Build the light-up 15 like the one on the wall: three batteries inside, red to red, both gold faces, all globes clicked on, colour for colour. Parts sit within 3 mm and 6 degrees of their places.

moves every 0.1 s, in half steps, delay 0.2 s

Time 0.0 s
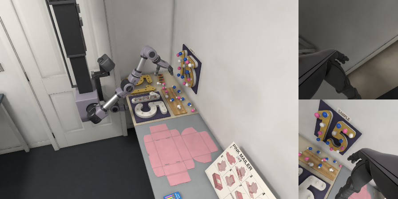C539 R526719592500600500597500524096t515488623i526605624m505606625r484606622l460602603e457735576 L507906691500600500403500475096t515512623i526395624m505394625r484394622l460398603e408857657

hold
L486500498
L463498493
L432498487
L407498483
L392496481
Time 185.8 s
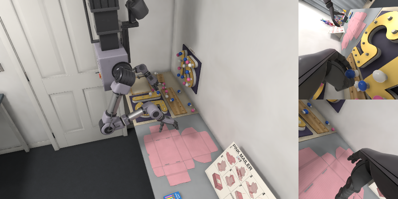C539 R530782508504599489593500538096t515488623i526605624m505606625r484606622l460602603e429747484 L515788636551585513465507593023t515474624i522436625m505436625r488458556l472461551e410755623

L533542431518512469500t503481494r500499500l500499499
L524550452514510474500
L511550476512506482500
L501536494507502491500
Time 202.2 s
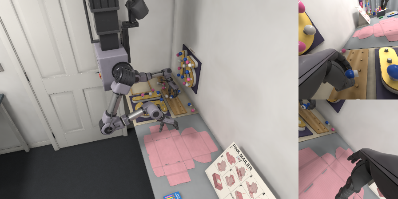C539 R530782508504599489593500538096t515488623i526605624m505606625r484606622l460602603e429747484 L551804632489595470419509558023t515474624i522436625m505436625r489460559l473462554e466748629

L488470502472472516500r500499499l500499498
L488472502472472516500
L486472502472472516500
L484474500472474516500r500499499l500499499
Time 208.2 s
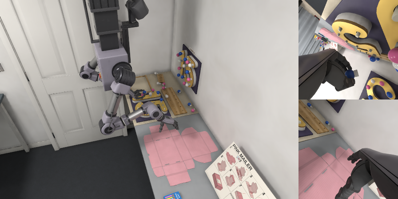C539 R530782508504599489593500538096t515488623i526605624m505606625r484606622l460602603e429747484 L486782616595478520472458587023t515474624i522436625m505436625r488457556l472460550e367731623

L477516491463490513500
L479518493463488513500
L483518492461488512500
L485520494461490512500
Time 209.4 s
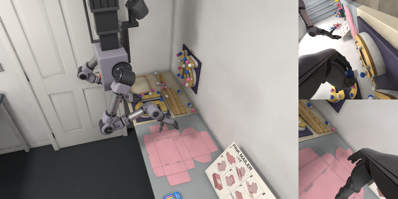C539 R530782508504599489593500538096t515488623i526605624m505606625r484606622l460602603e429747484 L476797614588529538455522587023t515474624i522436625m505436625r488457556l472460550e365730616

L500512500
hold
hold
hold
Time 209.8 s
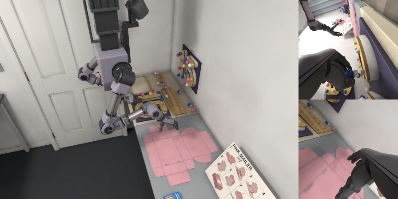C539 R530782508504599489593500538096t515488623i526605624m505606625r484606622l460602603e429747484 L476801614586533538453526584023t515474624i522436625m505436625r488457556l472460550e367731615

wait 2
L500500500502500502500
L500502498507502503500
L501502496509502507500t500486496i500506498
L501502496509500507500
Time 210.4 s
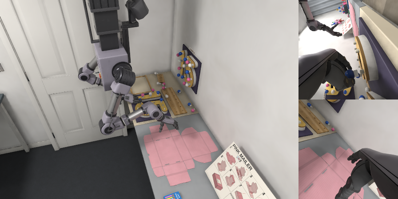C539 R530782508504599489593500538096t515488623i526605624m505606625r484606622l460602603e429747484 L476801613586533538453525585023t515474624i522436625m505436625r488457556l472460550e366730615

L502502498507500505500
L500504498505500503500
L500506500
L500506500
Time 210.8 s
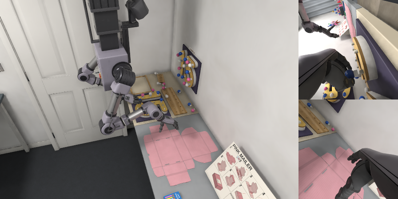C539 R530782508504599489593500538096t515488623i526605624m505606625r484606622l460602603e429747484 L476801613585534540453518586023t515474624i522436625m505436625r488457556l472460550e366730613

L500506500
L500510500
L500512500
L500512500
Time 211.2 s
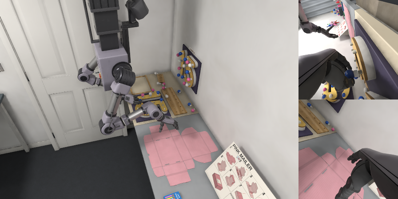C539 R530782508504599489593500538096t515488623i526605624m505606625r484606622l460602603e429747484 L476802613585535540452517586023t515474624i522436625m505436625r488457556l472460550e367731612

hold
L498504500
hold
hold
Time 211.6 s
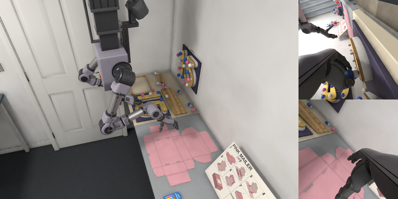C539 R530782508504599489593500538096t515488623i526605624m505606625r484606622l460602603e429747484 L476804613585535540452517586023t515474624i522436625m505436625r488457556l472460550e367732612

hold
Lt501493499i500503500m500504499
Lt500501500i500501500m500501500
Li500499500m500499500
hold
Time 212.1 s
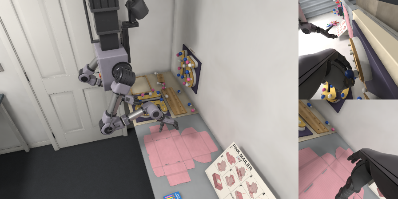C539 R530782508504599489593500538096t515488623i526605624m505606625r484606622l460602603e429747484 L476805613585535540452518586024t515475624i522435625m505436626r488457556l472460550e367732612

Lt499500500i500499500m500499500
Lt500501500i500499500m500499500
Lt500505500i501495500m500495500
Lt500504500i501494500m500493500r500502505l500501504
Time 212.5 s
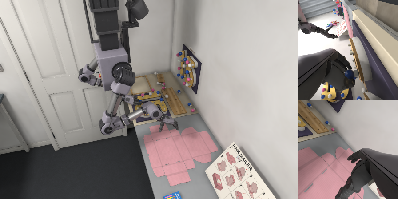C539 R530782508504599489593500538096t515488623i526605624m505606625r484606622l460602603e429747484 L476805613585535540452517586027t515476624i522434625m505434626r488457556l472460550e367732612

Lm500495500r500501505l501503505
Lt500499500r500500506l501502506
L498488500502502500500t500501500i500497500m500498500r500501506l500501505
L495464497504504499500l500500504
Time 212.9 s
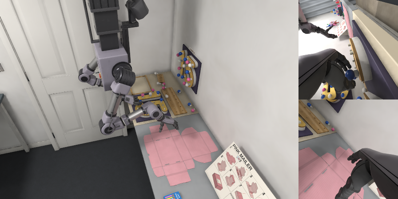C539 R530782508504599489593500538096t515488623i526605624m505606625r484606622l460602603e429747484 L476805613585535540452517586037t515480624i523428625m505428626r488459560l473462554e367732612

L505444503514506496500r500501503
L527430516525510492500
L545428530533514491500r500500501
L554436537537514489500
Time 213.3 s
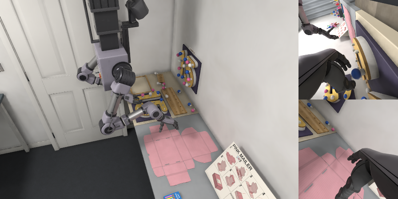C539 R530782508504599489593500538096t515488623i526605624m505606625r484606622l460602603e429747484 L477796613587531539456513589039t515481624i523426625m505426626r489460565l473463559e364728615

L551450535539512488500
L547460534539510488500
L541468531537508489500
L539472531539508488500
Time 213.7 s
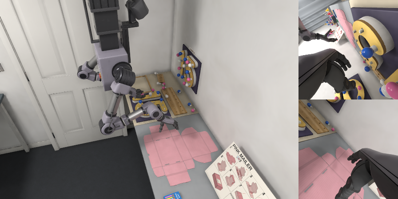C539 R530782508504599489593500538096t515488623i526605624m505606625r484606622l460602603e429747484 L486785619592516536464494593040t515481624i523426625m505426626r489460566l473463559e365729619

L536478529539510488500
L534482526539510490500
L530488526537510493500
L527490522537510493500
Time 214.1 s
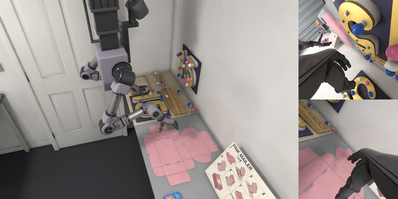C539 R530782508504599489593500538096t515488623i526605624m505606625r484606622l460602603e429747484 L495778625595498532469472591040t515481624i523426625m505426626r489460566l473463559e369732623

L528492524539510490500
L527496522537510493500
L527498522539510492500
L525498521539510492500
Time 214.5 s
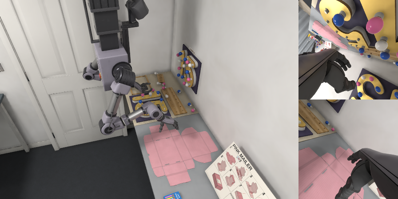C539 R530782508504599489593500538096t515488623i526605624m505606625r484606622l460602603e429747484 L501775630596483521473447581040t515481624i523426625m505426626r489460566l473463559e374737627

L523500521539510492500
L523502521538508495500
L523502519538508495500
L521502519538510495500
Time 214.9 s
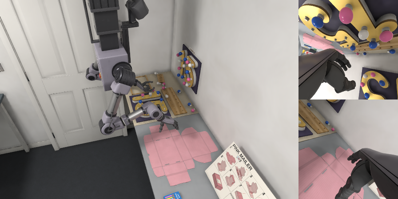C539 R530782508504599489593500538096t515488623i526605624m505606625r484606622l460602603e429747484 L506774634596475509475430567040t515481624i523426625m505426626r489460566l473463559e378739629

L521504521538510495500
L521506521540510494500
L521506519538510495500
L519506518538512497500
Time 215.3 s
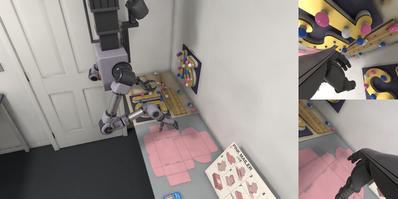C539 R530782508504599489593500538096t515488623i526605624m505606625r484606622l460602603e429747484 L511775638595470492476414545040t515481624i523426625m505426626r489460566l473463559e384743632

L519506520538512497500
L519508520540510496500
L519508520538510495500
L519508520538512495500
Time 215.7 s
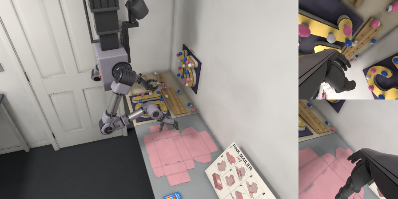C539 R530782508504599489593500538096t515488623i526605624m505606625r484606622l460602603e429747484 L515776641593470478476406525040t515481624i523426625m505426626r489460566l473463559e387744634

L519510522540512496500
L519510520540512496500
L519512520538512497500
L517510520538512497500
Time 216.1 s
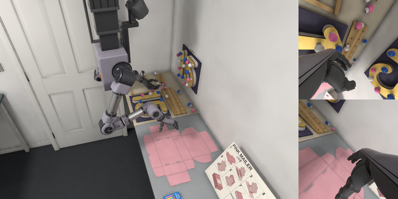C539 R530782508504599489593500538096t515488623i526605624m505606625r484606622l460602603e429747484 L519778645589476461473404496040t515481624i523426625m505426626r489460566l473463559e393747636

L517510520538512499500
L517512520538512499500
L519512520538512499500
L519512522538514499500
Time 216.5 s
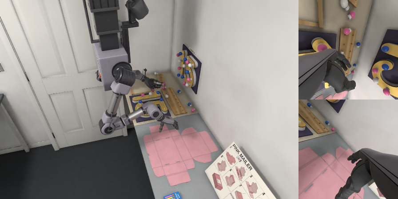C539 R530782508504599489593500538096t515488623i526605624m505606625r484606622l460602603e429747484 L523781648584487447469409474040t515481624i523426625m505426626r489460566l473463559e398749637

L517512522538514499500
L517514522538514499500
L519514522538514499500
L519514522536514499500
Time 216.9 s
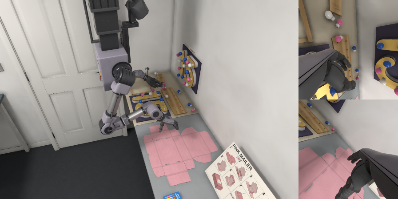C539 R530782508504599489593500538096t515488623i526605624m505606625r484606622l460602603e429747484 L526784652578501438464419453040t515481624i523426625m505426626r489460566l473463559e404750639

L519512522538514501500
L519514524538516501500
L521514523536516501500
L522514525536516501500
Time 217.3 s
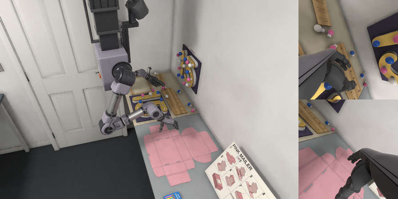C539 R530782508504599489593500538096t515488623i526605624m505606625r484606622l460602603e429747484 L529787656572516433458433439040t515481624i523426625m505426626r489460566l473463559e409751639

L521516523538516501500
L523516523539518503500
L526516525537518503500
L528516528537518503500
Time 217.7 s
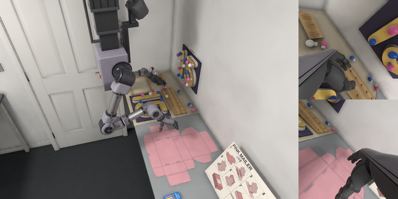C539 R530782508504599489593500538096t515488623i526605624m505606625r484606622l460602603e429747484 L533791661564535431450451429040t515481624i523426625m505426626r489460566l473463559e416753640

L530516528535518503500
L532516528535520503500
L538518529535520501500
L545518530535522501500
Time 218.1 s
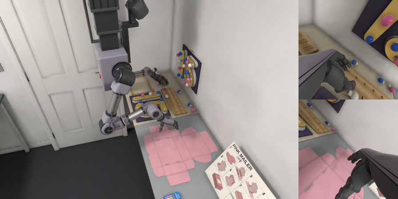C539 R530782508504599489593500538096t515488623i526605624m505606625r484606622l460602603e429747484 L540796667553555435440471426040t515481624i523426625m505426626r489460566l473463559e428753642

L553520531535524501500
L563520532533524501500
L575526528530524500500
L587536518526526498500
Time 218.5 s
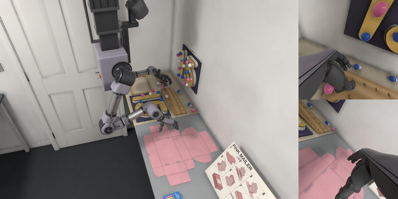C539 R530782508504599489593500538096t515488623i526605624m505606625r484606622l460602603e429747484 L547799672544568442429486431040t515481624i523426625m505426626r489460566l473463559e438752643

L576534509520520497500
L541516502512510498500
L506508499504502501500
L494504499
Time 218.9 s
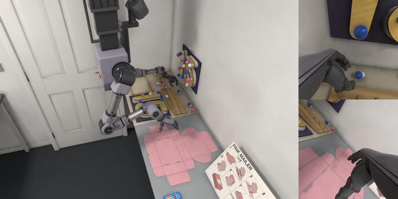C539 R530782508504599489593500538096t515488623i526605624m505606625r484606622l460602603e429747484 L565806676535578448418499443040t515481624i523426625m505426626r489460566l473463559e463745645

hold
L506506497502500500500
L514522488502502500500
L518524485
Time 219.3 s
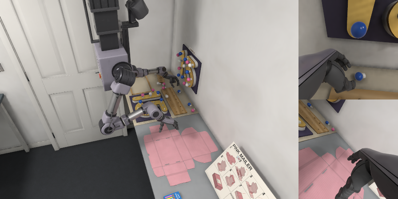C539 R530782508504599489593500538096t515488623i526605624m505606625r484606622l460602603e429747484 L565807676535579449418499443040t515481624i523426625m505426626r489460566l473463559e463745645

L511512492
L502504500
hold
hold
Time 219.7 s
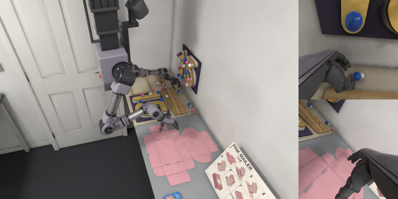C539 R530782508504599489593500538096t515488623i526605624m505606625r484606622l460602603e429747484 L567810674534579449417500444040t515481624i523426625m505426626r489460566l473463559e467743644

hold
hold
L503510493497494494500
L508520485493490491500
L515528476
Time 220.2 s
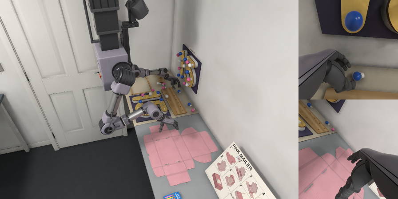C539 R530782508504599489593500538096t515488623i526605624m505606625r484606622l460602603e429747484 L567810674535579449417500444040t515481624i523426625m505426626r489460566l473463559e467743643

L523528475497496496500t500498500i500502500m500503500
L521522479t500495500i500505500m500506500
L514516486
L505508493t500496500i500505500m500506499
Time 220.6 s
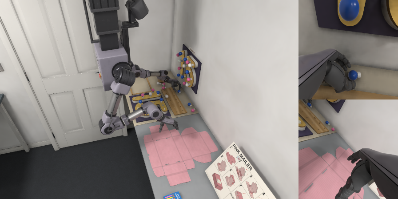C539 R530782508504599489593500538096t515488623i526605624m505606625r484606622l460602603e429747484 L571816670541575448420502440038t515480624i523426625m505428626r489460566l473463559e472741642

Lt500496500i500505500m500506499
L500502500i500505500m500506500
Lt500501500i500505500m500499500
Li500505500m500499500
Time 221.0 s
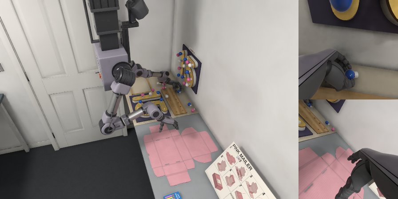C539 R530782508504599489593500538096t515488623i526605624m505606625r484606622l460602603e429747484 L572817668541575448420502440027t515476624i522432625m505434625r489460566l473463559e474740642

Li499505500
Lt501494499i500501499m500504499
Lt501488498i500503498m500506498r500500497l500499498
L500498498t501485497i500505498m500507498l500500497
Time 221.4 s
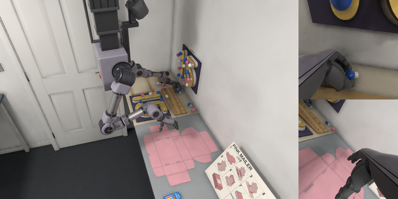C539 R530782508504599489593500538096t515488623i526605624m505606625r484606622l460602603e429747484 L572817668541575448420502440026t515477624i522437626m505434625r489460566l473463559e474740642

L499476494500502500500t501486497i499507498m500507498r500500497
L496452484498504500500r500500497l500500498
L475440465498504502500m500508497r500500497l500500498
L451438452501504504500t502483496i499508498m500509497r500500497l500500498
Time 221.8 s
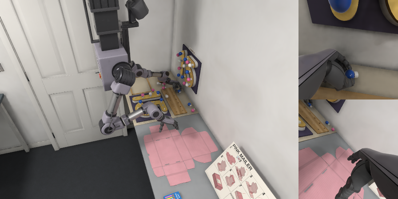C539 R530782508504599489593500538096t515488623i526605624m505606625r484606622l460602603e429747484 L572814667540575448420502440023t515474624i522437625m505435625r489460563l473462556e469744640

L420446461507502503500t502481494i499509497m500510496r500500497l500500498
L401454484510500503500t502480494l500499498
L390462507516502500500i499509497r500499497l500499498
L388464522520506497500l500499498
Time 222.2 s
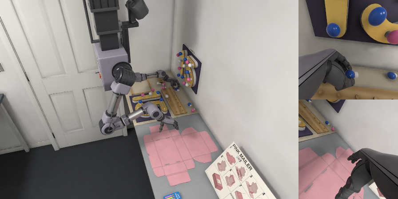C539 R530782508504599489593500538096t515488623i526605624m505606625r484606622l460602603e429747484 L560803660537578450419501442022t515474624i522437625m505436625r489460559l473462554e448754632

L390464524524510497500
L391462517528514496500r500499499l500499499
L395460503529520494500
L397462488531524494500
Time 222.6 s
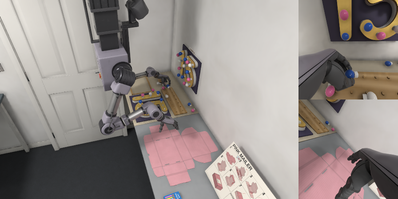C539 R530782508504599490593500538096t515488623i526605624m505606625r484606622l460602603e429747484 L538795665537584461417511446022t515473624i522437625m505436625r488459557l473461552e422755636

L405466473529528492500
L412470460529530492500
L421474453527530490500
L424478446527528490500
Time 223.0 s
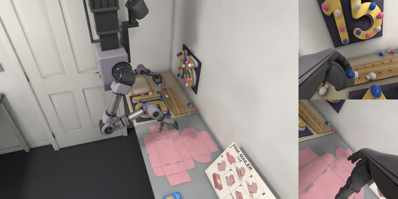C539 R530782508504599490593500538096t515488623i526605624m505606625r484606622l460602603e429747484 L519788663536589473411524462022t515473624i522437625m505436625r488458556l472460551e403750640

L425480444527528488500
L429484441527528488500
L429486443531528488500
L434490447531524488500
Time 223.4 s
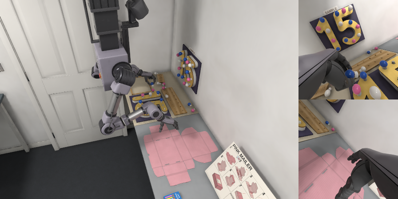C539 R530782508504599489593500538096t515488623i526605624m505606625r484606622l460602603e429747484 L503783653538591484408536486022t515473624i522437625m505436625r488458556l472460551e384740640

L437496454533520489500
L438502462535518491500
L441506468537516493500t502484495i499508498m500509496r500499499l500499499
L444510476538514495500t501487497i500506499m500508497
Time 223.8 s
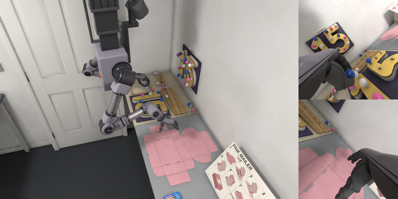C539 R530782508504599489593500538096t515488623i526605624m505606625r484606622l460602603e429747484 L489781643544590497411544511022t515473624i522437625m505436625r488458556l472460551e369731633

L449512479538514499500
L453516482537516503500m500507497
L458518486537518505500
L460520486537520507500
